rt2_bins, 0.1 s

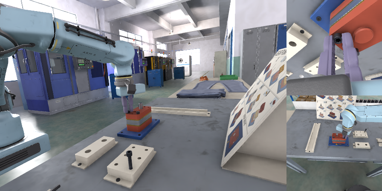R 274 -477 94, 0 0 -100, 86 -50 0, 11. Camera -171 -785 237, 87 46 -18, 45 -89 -8

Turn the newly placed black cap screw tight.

0 129 128 128 128 128 90 255
